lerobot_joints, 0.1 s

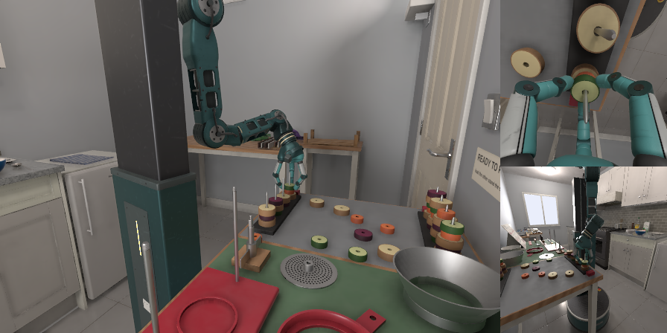R joints 15 -4 106 -39 -92 -106, 339 -144 922, 0 0 -100, 8 100 0, 36, tips 0 -25 151, 24 14 151, -23 14 151. Torso joints 840. Base. Camera -469 -625 1231, 75 62 -25, 64 -77 -2
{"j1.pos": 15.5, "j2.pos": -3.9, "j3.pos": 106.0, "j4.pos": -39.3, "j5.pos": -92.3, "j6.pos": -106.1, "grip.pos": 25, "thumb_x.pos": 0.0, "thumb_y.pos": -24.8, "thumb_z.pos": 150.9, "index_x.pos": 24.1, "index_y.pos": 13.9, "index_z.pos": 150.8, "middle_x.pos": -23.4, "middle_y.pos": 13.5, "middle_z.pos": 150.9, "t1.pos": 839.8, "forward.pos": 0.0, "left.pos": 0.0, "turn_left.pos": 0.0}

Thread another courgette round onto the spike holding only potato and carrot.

{"j1.pos": 15.4, "j2.pos": -4.0, "j3.pos": 106.1, "j4.pos": -39.3, "j5.pos": -92.3, "j6.pos": -106.1, "grip.pos": 26, "thumb_x.pos": 0.0, "thumb_y.pos": -26.6, "thumb_z.pos": 151.0, "index_x.pos": 25.5, "index_y.pos": 15.2, "index_z.pos": 150.8, "middle_x.pos": -25.1, "middle_y.pos": 14.7, "middle_z.pos": 150.9, "t1.pos": 839.7, "forward.pos": 0.0, "left.pos": 0.0, "turn_left.pos": 0.0}
